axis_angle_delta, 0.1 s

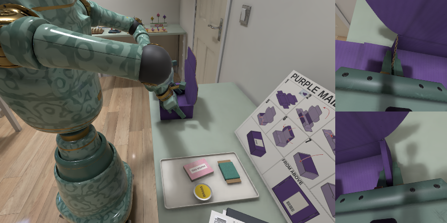R 496 -29 23, 56 -1 -83, -2 -100 0, 9. L 515 182 25, 67 -4 -74, -6 -100 0, 2. Base. Camera 374 -680 505, 7 81 -58, 100 -9 -1

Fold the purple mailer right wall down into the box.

right position: 0.0 -0.1 -1.5; rotation: -0.38 -0.92 0.00 2.2; gripper: 2.4
left position: 0.1 0.0 -0.2; rotation: 0.02 -0.49 -0.87 0.2; gripper: 0.0
base: 0.0 0.0 0.0
